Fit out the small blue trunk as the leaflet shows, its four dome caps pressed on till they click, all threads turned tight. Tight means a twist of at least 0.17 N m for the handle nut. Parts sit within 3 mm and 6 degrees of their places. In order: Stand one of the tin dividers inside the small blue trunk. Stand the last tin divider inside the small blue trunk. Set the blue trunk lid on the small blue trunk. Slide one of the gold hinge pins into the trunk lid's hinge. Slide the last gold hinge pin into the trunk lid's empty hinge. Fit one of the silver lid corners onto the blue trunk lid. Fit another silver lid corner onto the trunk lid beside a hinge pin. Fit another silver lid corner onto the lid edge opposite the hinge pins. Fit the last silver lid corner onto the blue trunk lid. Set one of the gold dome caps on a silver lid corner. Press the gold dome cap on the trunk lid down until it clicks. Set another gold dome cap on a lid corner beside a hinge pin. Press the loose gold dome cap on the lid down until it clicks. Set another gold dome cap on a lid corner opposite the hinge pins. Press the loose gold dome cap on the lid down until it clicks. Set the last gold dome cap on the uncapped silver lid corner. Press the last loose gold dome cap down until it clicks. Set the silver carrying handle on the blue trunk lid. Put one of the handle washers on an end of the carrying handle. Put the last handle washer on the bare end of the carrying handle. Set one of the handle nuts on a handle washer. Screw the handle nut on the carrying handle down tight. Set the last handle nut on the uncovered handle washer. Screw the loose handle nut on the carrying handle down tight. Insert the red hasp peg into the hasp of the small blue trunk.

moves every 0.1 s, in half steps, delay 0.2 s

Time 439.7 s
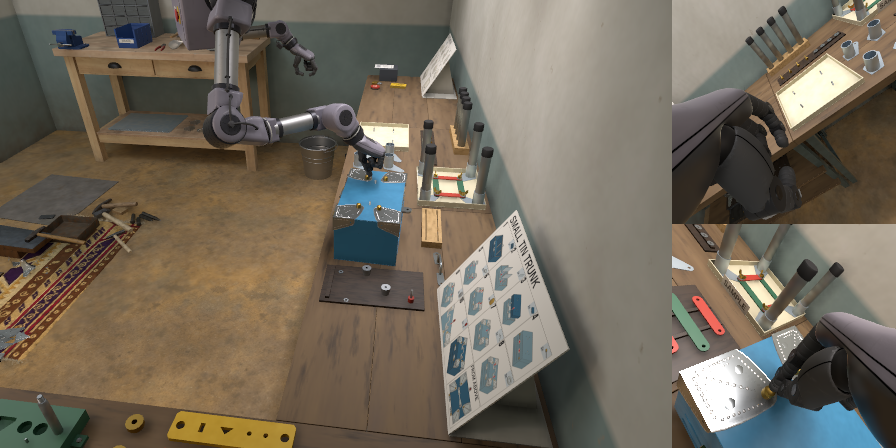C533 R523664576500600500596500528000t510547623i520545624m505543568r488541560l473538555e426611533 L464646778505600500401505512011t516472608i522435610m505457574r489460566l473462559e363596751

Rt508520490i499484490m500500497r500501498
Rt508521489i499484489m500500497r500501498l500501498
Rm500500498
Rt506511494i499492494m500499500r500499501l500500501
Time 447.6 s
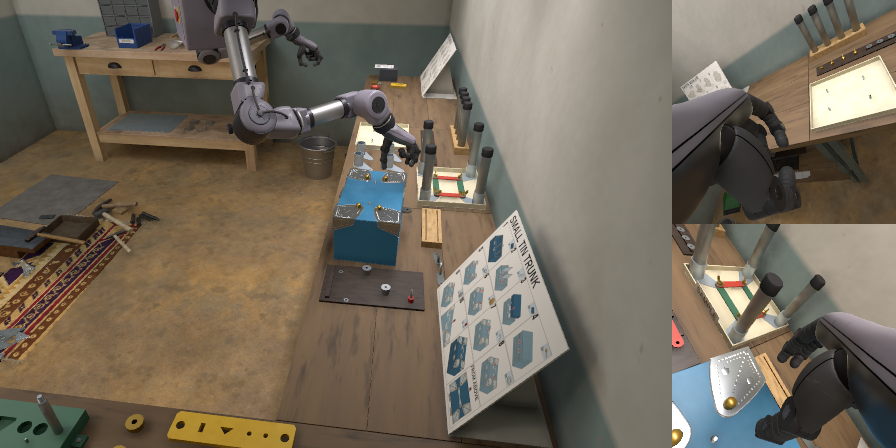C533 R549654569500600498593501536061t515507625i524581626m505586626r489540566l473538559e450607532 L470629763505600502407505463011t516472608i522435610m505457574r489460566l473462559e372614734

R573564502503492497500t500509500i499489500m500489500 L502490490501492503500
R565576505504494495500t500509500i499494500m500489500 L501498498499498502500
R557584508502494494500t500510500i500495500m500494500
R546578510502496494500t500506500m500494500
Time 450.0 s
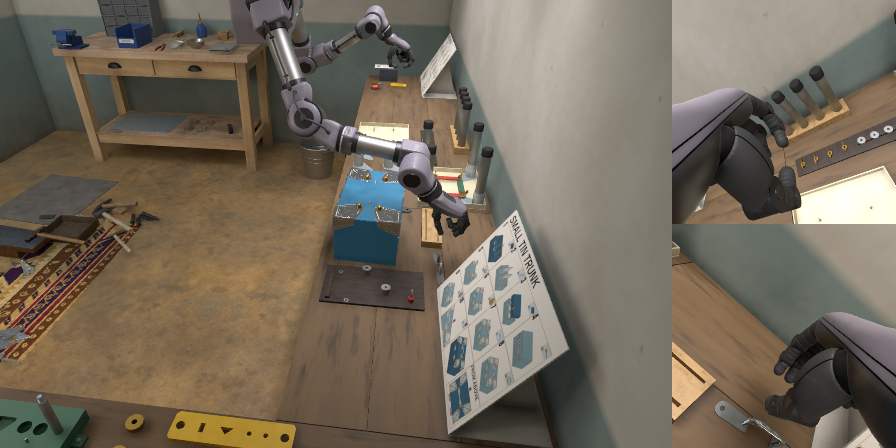C533 R574680515506600500600494498023t515528625i522566625m505566626r489540566l473538559e478613551 L569626730505600501400505499011t516472608i522435610m505457574r489460566l473462559e473619741

B510501486
hold
hold
hold
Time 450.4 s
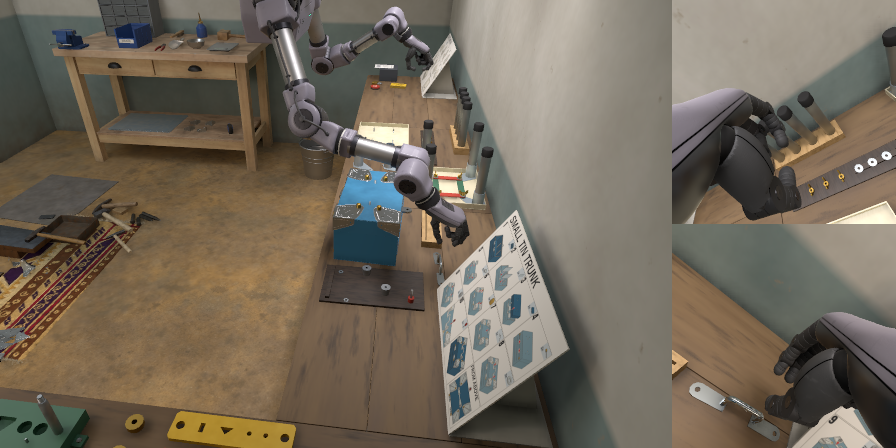C533 R572680509505600500600495492023t515528625i522566625m505566626r489540566l473538559e478613550 L579626724505600500400505504011t516472608i522435610m505457574r489460566l473462559e483619740

hold
hold
hold
R500516500
R500530500
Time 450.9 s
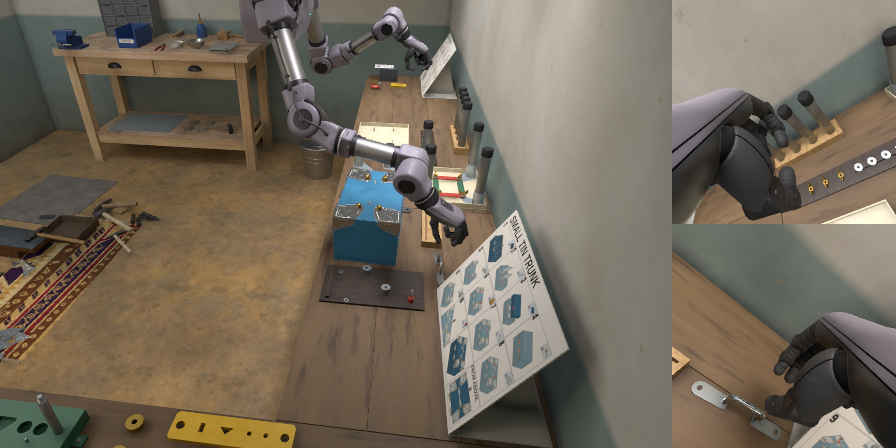C533 R572680509505600499600495492023t515528625i522566625m505566626r489540566l473538559e478613550 L579626724505600500400505504011t516472608i522435610m505457574r489460566l473462559e483619740

R500534502
R500532502
R500520500
hold
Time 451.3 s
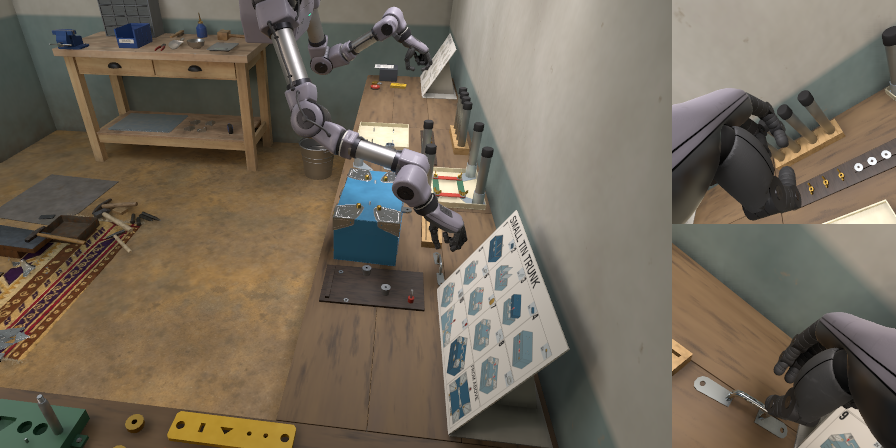C533 R572686509505600500600495492023t515528625i522566625m505566626r489540566l473538559e482612552 L579626724505600500400505504011t516472608i522435610m505457574r489460566l473462559e483619740

hold
hold
R497512505
R493522507
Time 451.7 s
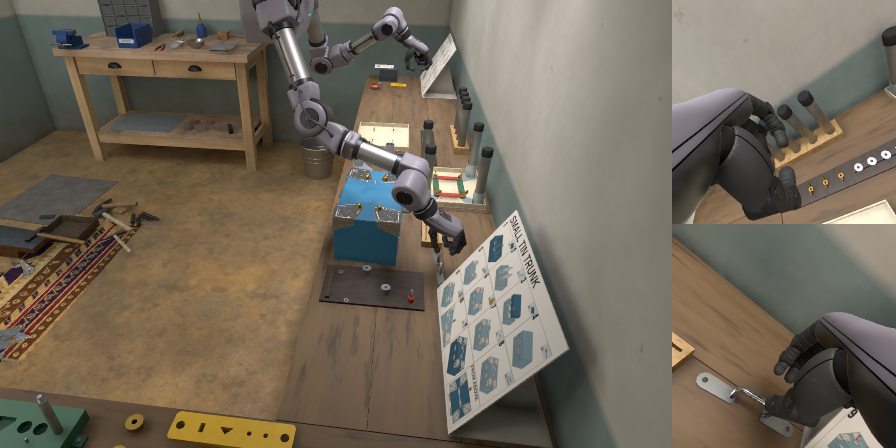C533 R572688509505600499600495492023t515528625i522566625m505566626r489540566l473538559e482612552 L579626724505600500400505504011t516472608i522435610m505457574r489460566l473462559e483619740

R493526507
R496526503
R502526500
R500526500
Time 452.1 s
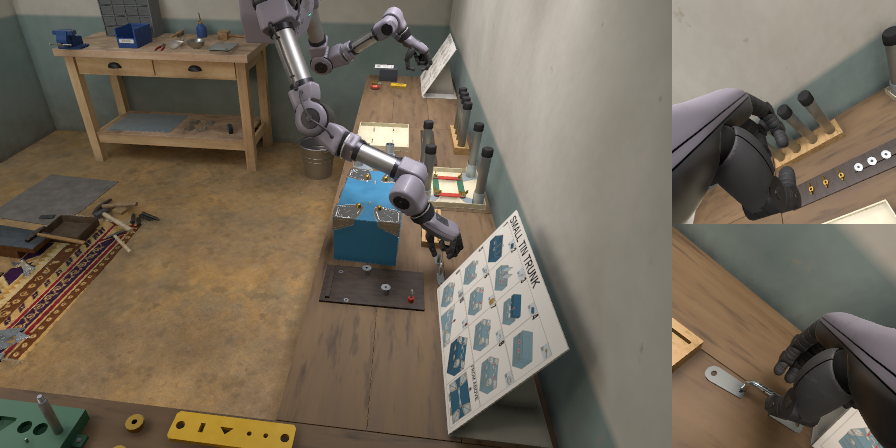C533 R570693510505600499600495492023t515528625i522566625m505566626r489540566l473538559e484612553 L579626724505600500400505504011t516472608i522435610m505457574r489460566l473462559e483619740

R500514500500502500500
hold
R500500500
hold
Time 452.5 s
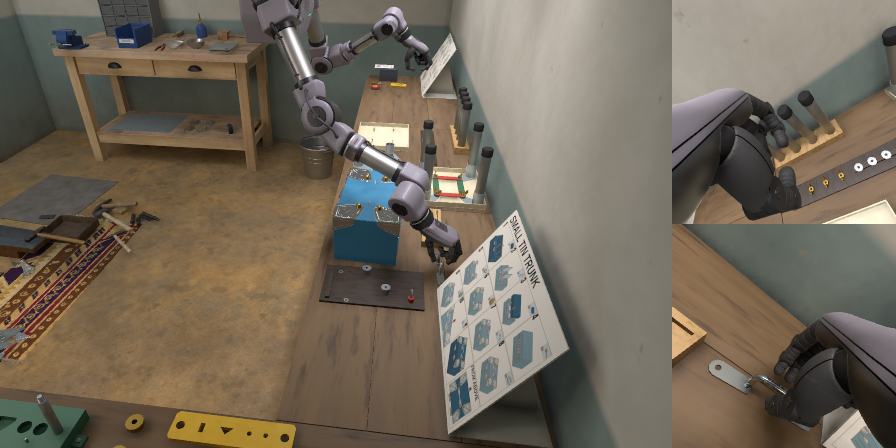C533 R570697510505600500599495492023t515528625i522566625m505566626r489540566l473538559e487611554 L579626724505600500400505504011t516472608i522435610m505457574r489460566l473462559e483619740

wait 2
Rt500505500i500498501m500496500
Rt500507500i500497501m500494500
Ri500495500
Rt500506499i499493499m500494499
Rt500506500i499494500m500494500
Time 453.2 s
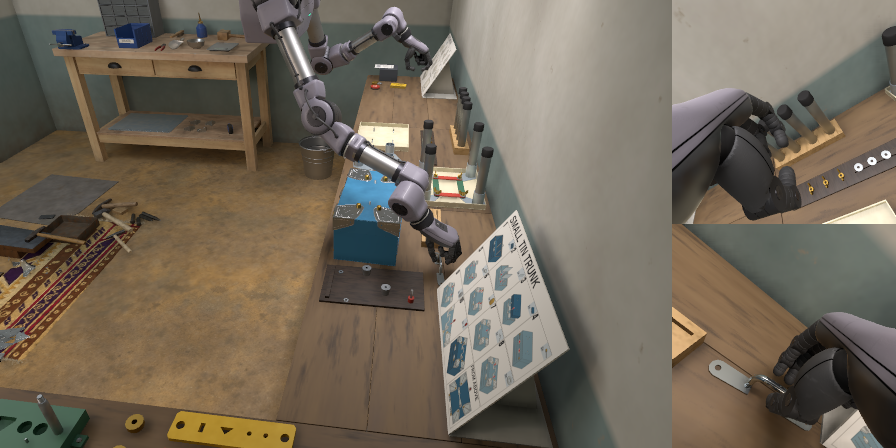C533 R570697510505600500600495492015t515533625i522564626m505561626r489540566l473538559e487611554 L579626724505600500400505504011t516472608i522435610m505457574r489460566l473462559e483619740

Ri500495500m500495500
Rt499500500i500495500m500500499
Ri499494499m500501499
Rt500509498i500497499m500496499
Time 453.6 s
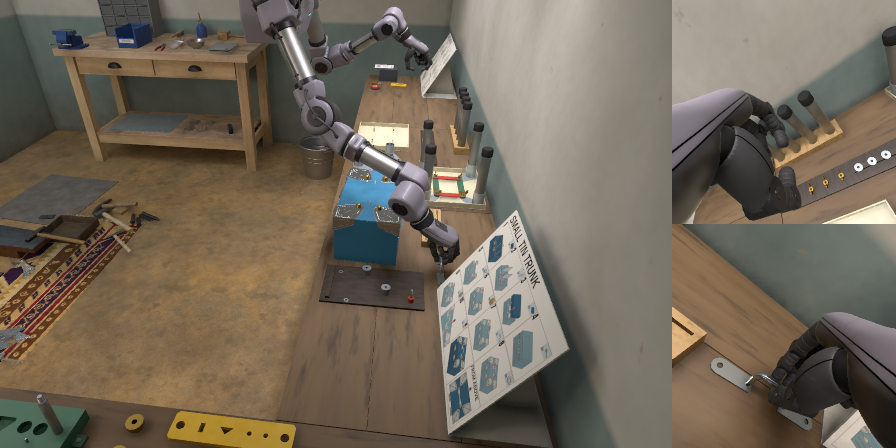C533 R571697510505600500600495492006t515536625i521557626m505557626r489540566l473538559e487611554 L579626724505600500400505504011t516472608i522435610m505457574r489460566l473462559e483619740

Rt502516495i500496498m500493498r500500497l500500498
Rt502521493i500494497m500491497
Rt502518493r500500497l500500498
Rt502517494i499492497r500500497l500500498
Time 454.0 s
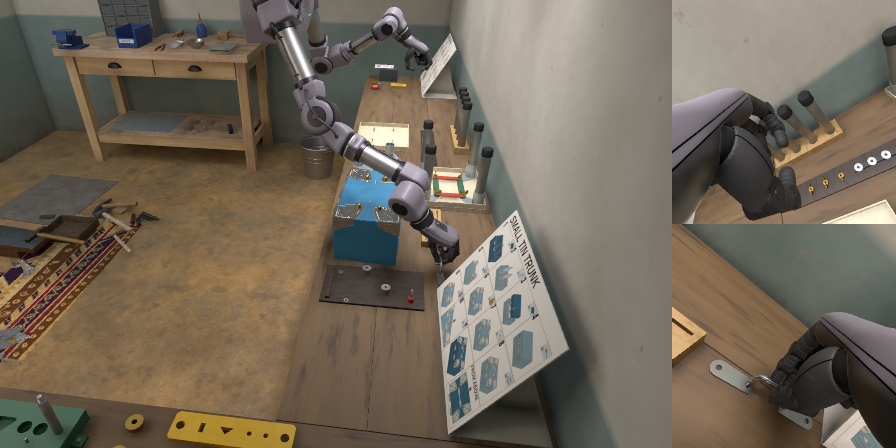C533 R570697510505600500600495492004t515538625i521556626m505556626r489540564l473538558e487611554 L579626724505600500400505504011t516472608i522435610m505457574r489460566l473462559e483619740

Rl500500498
Rr500500497l500500498
hold
Rr500501497l500501498
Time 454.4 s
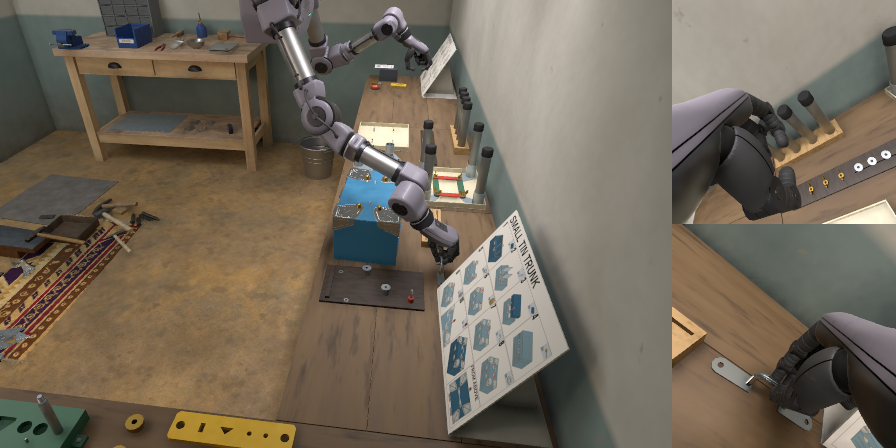C533 R570697510505600500600495492003t515538625i521557625m505556626r489540560l473538555e487611554 L579626724505600500400505504011t516472608i522435610m505457574r489460566l473462559e483619740

hold
hold
Rr500501498l500501498
R500500502
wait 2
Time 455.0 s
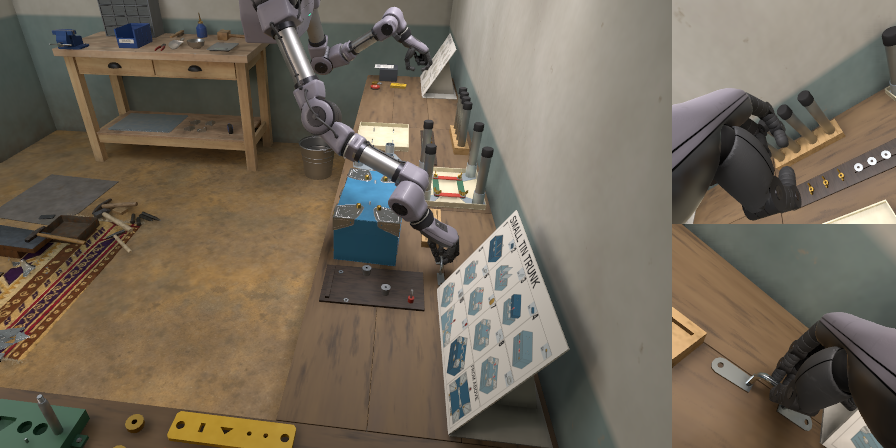C533 R570697510505600500600495492003t515538625i521557625m505556626r488542557l472539552e487611554 L579626724505600500400505504011t516472608i522435610m505457574r489460566l473462559e483619740

hold
R500480500
R500456500
R496428501
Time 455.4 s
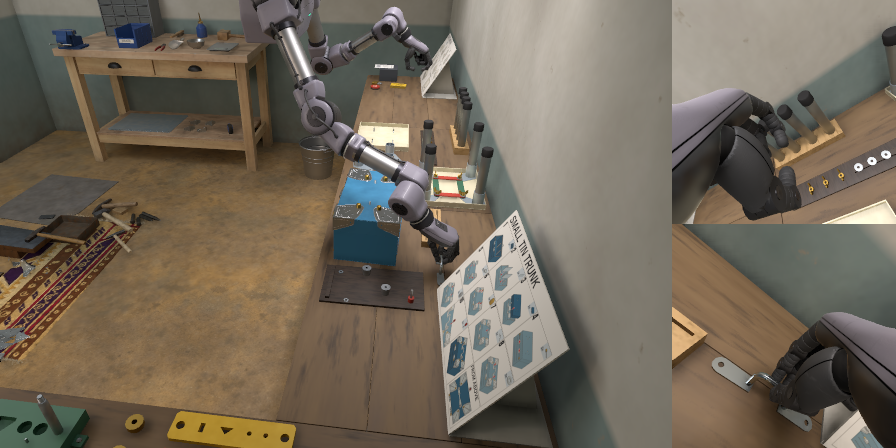C533 R571695511505600500599495492003t515538625i521557625m505556626r488542556l472540552e486612554 L579626724505600500400505504011t516472608i522435610m505457574r489460566l473462559e483619740

R491408509t503516494m500491495r500501500l500501499
R475406526500502500500
R459412542
R449418553502504500500
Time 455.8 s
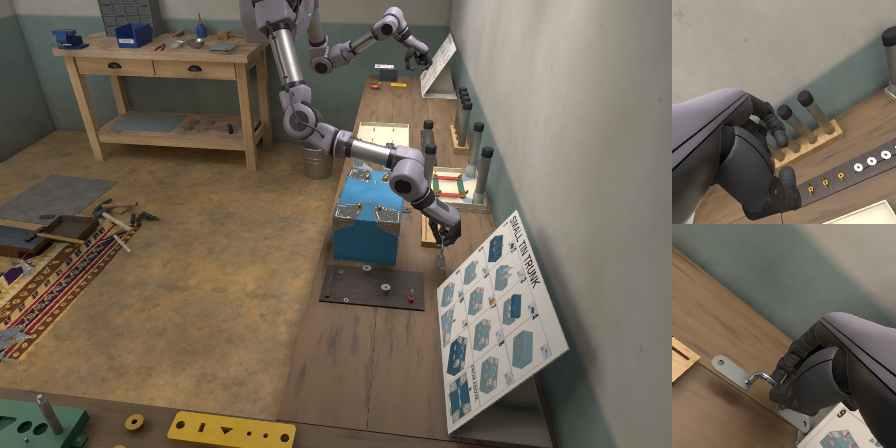C533 R568677513505600499599494491003t516538625i521557625m505555625r488543556l472541551e470615551 L579626724505600500400505504011t516472608i522435610m505457574r489460566l473462559e483619741

R447422558502504500500
R444426560502504502500
R440432563502504502500
R436442565502504500500
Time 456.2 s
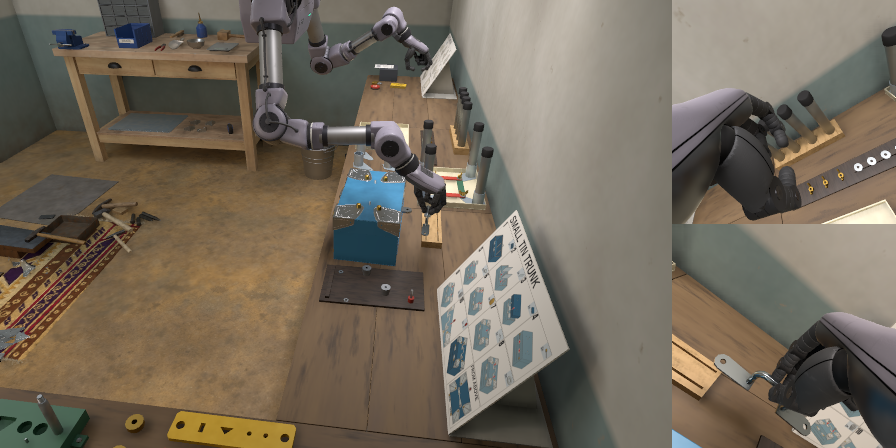C533 R556659525505600499599494488003t516538625i521557625m505555625r488543556l472541551e450614547 L579626724505600500400505504011t516472608i522435610m505457574r489460566l473462559e483619741

R433452572502506500500
R429466574502506502500
R428478576502506502500
R428496576502506502500
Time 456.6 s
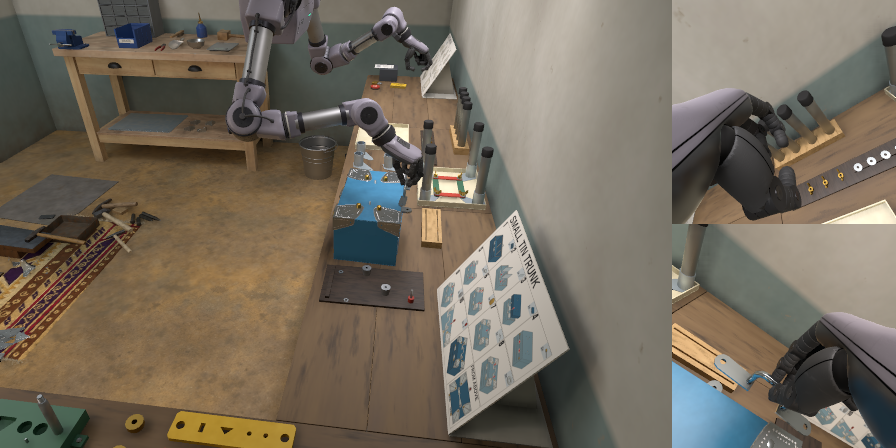C533 R542648540506600499598494483003t516538625i521557625m505555625r488543556l472541551e434611546 L579626724505600500400505504011t516472608i522435610m505457574r489460566l473462559e483619741

R433514570502504502500
R454534547500502500500
R476544517
R492530503
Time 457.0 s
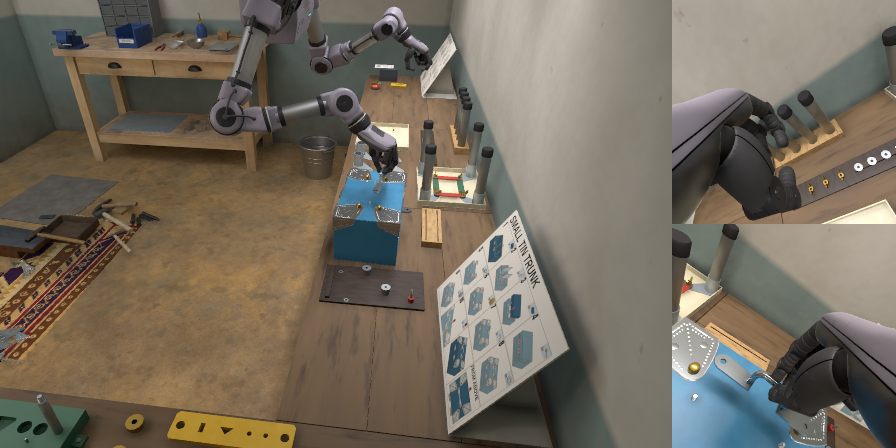C533 R528651554506600499598494480003t516538625i521557625m505555625r488543556l472541551e421615562 L579626724505600500400505504011t516472608i522435610m505457574r489460566l473462559e483619740

R498510498t501516494
hold
R500500500
hold
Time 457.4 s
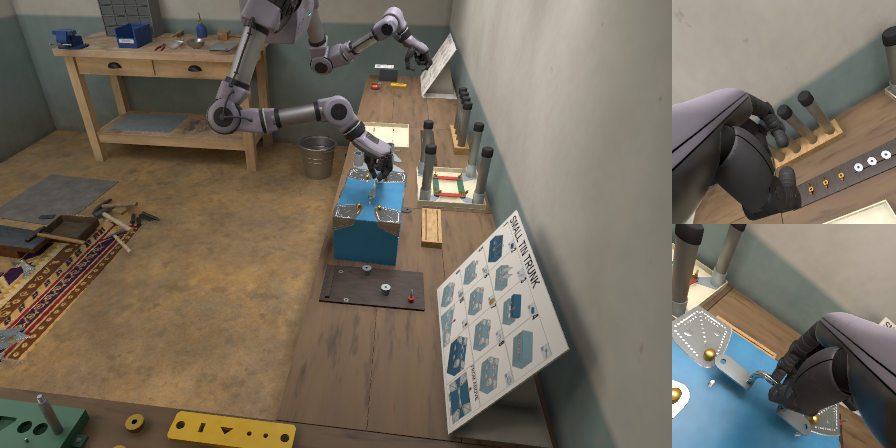C533 R527655554506600499598494480003t516538625i521557625m505555625r488543556l472541551e420615565 L579626724505600500400505504011t516472608i522435610m505457574r489460566l473462559e483619740

R498500498500496500500
R494504499500494500500
R492504499500492500500
R494504501500492498500
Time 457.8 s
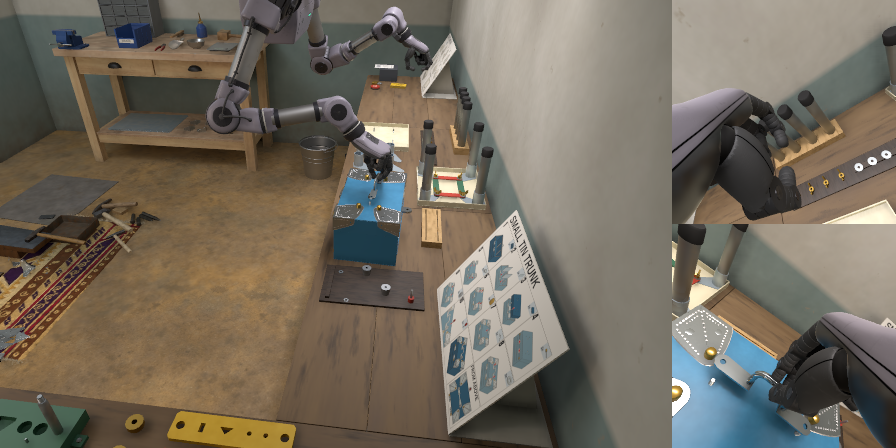C533 R527655554506600499598494482003t516538625i521557625m505555625r488543556l472541551e419614564 L579626724505600500400505504011t516472608i522435610m505457574r489460566l473462559e483619740

R494504499500492498500
R492504499500492500500
R492504499500492500500
R494504499500494498500
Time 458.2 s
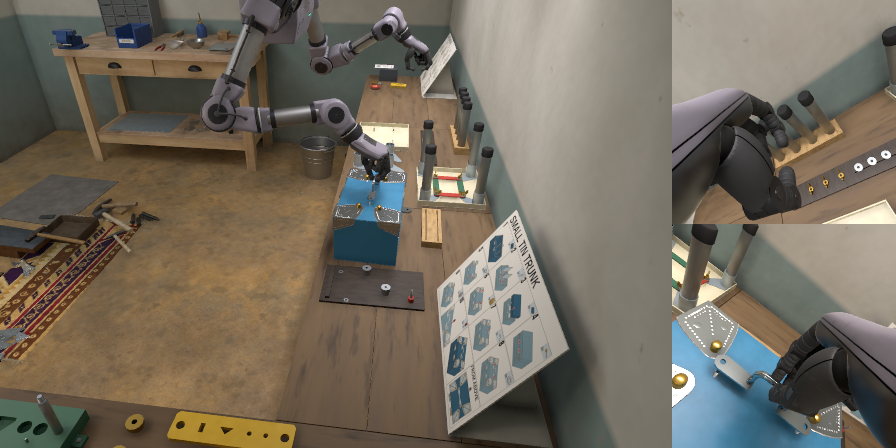C533 R525656554506600499599494489003t516538625i521557625m505555625r488543556l472541551e417611560 L579626724505600500400505504011t516472608i522435610m505457574r489460566l473462559e483619740

R496508499500496498500
R498508500
R502508500
R502508500
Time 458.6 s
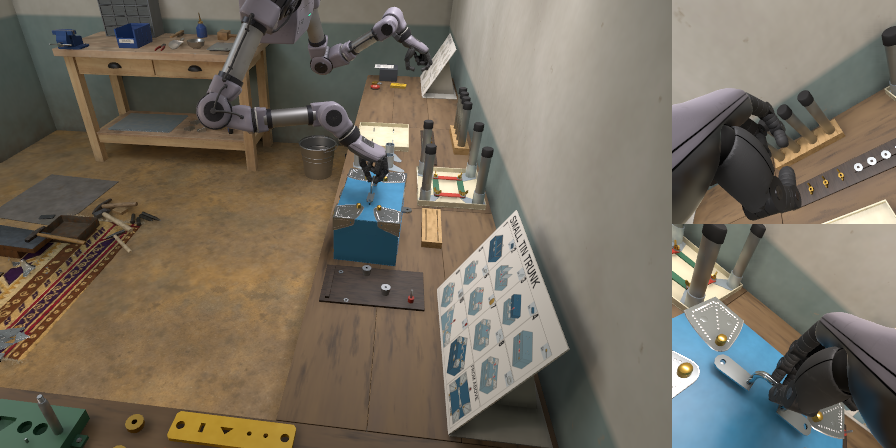C533 R524658554507600499599493492003t516538625i521557625m505555625r488543556l472541551e415610559 L579626724505600500400505504011t516472608i522435610m505457574r489460566l473462559e483619740

R500510500
R500512500
hold
R500502500
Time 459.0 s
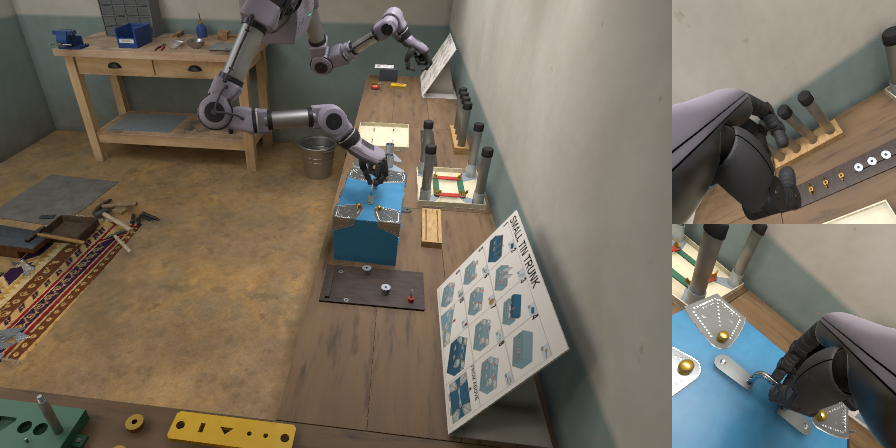C533 R524660554507600499599493492003t516538625i521557625m505555625r488543556l472541551e415611560 L579626724505600500400505504011t516472608i522435610m505457574r489460566l473462559e483619740

Rt500516495
hold
Rt500512496i500494498m500494497
Rt501504499i500498499m500498499
Rt501500500i500501500m500501500
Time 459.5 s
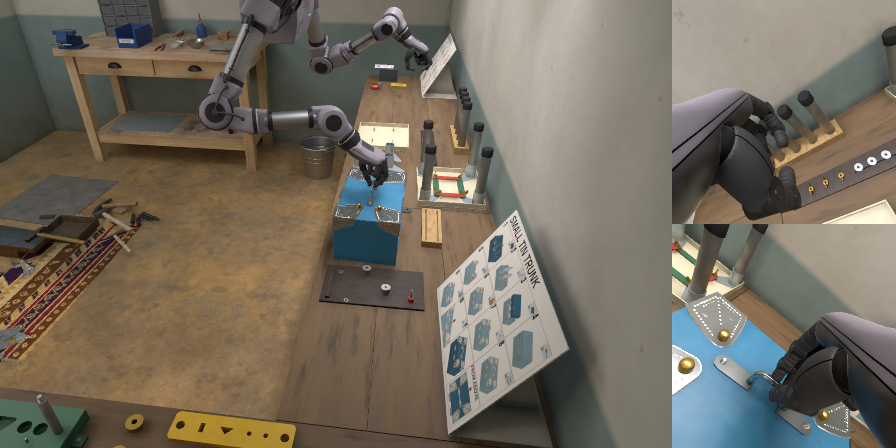C533 R524660554507600499599493492004t515537625i521557625m505555625r488543556l472541551e415611561 L579626724505600500400505504011t516472608i522435610m505457574r489460566l473462559e483619740

Rt501500500
Rt500499500i500501500m500501500
Ri500501500
Rt500497500i500503500m500503500
Rt500493499i501506500m500506500r500499503l500499502
Rt500492499i501507500m500508500r500499505l500499504
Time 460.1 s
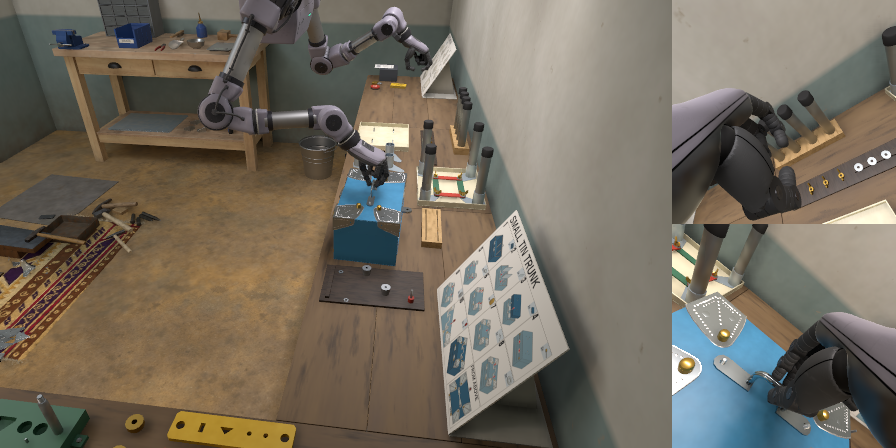C533 R524660554507600499599493492008t516535625i522560626m505558625r488543556l472541551e415611561 L579626724505600500400505504011t516472608i522435610m505457574r489460566l473462559e483619740

Rt499494499r500499505l500499504
Ri500502500r500499505l500499505
Rr500499505l500499504
Rr500499504l500499503
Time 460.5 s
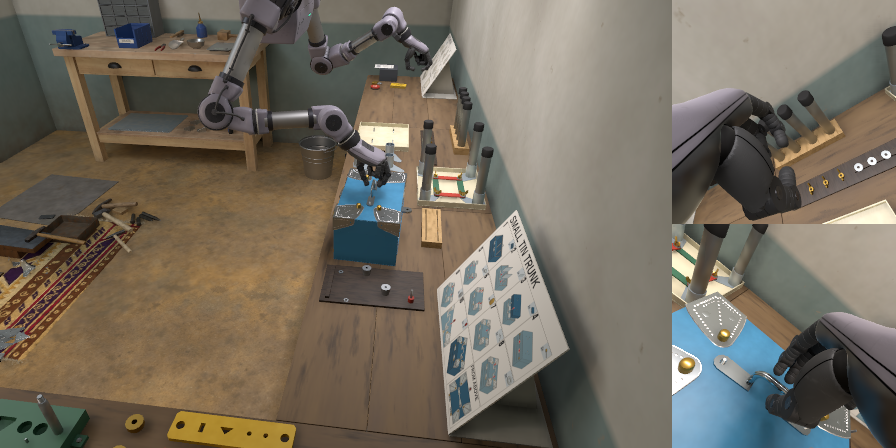C533 R524660554507600499599493492023t515528624i522566626m505565625r488541562l473539555e415611561 L579626724505600500400505504011t516472608i522435610m505457574r489460566l473462559e483619740

Rl500499502
hold
hold
R500472500
R500448500
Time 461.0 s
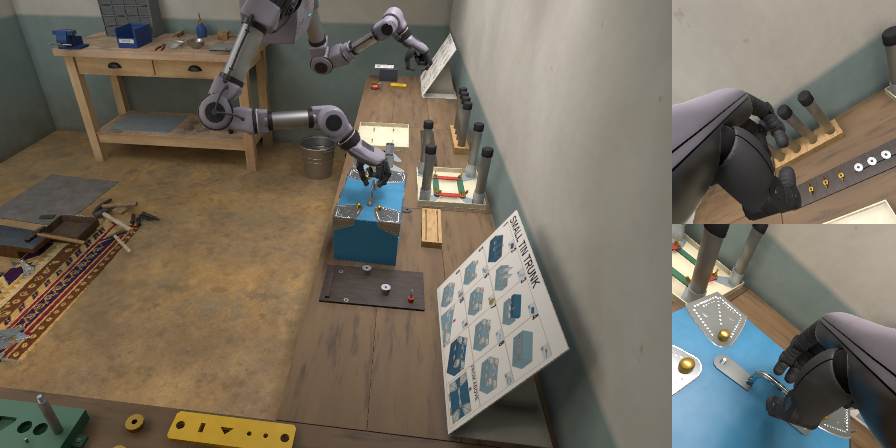C533 R524660554507600499599493492023t515528624i522566626m505566625r489540566l473538559e415611561 L579626724505600500400505504011t516472608i522435610m505457574r489460566l473462559e483619740

R500460498
hold
hold
R500500502
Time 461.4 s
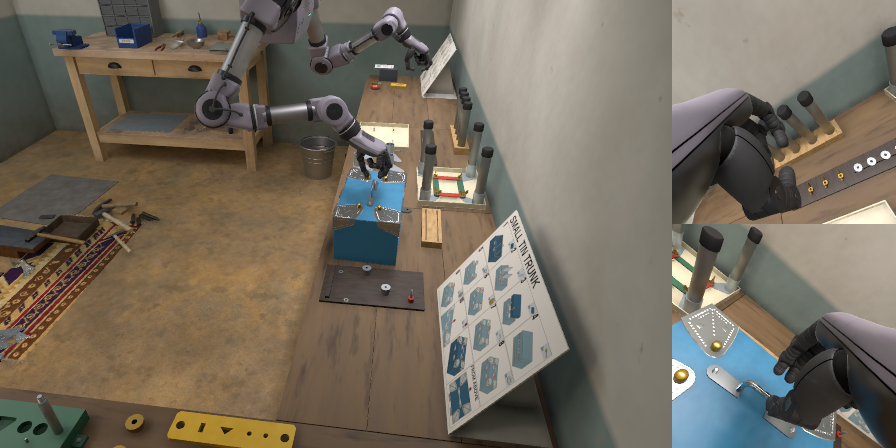C533 R524653554507600499599493492023t515528624i522566626m505566625r489540566l473538559e415607554 L579626724505600500400505504011t516472608i522435610m505457574r489460566l473462559e483619740

hold
Rt500496501i501505501m500497498
Rt500484503i502518503m500485486
Rt500471501i503527501m500477467
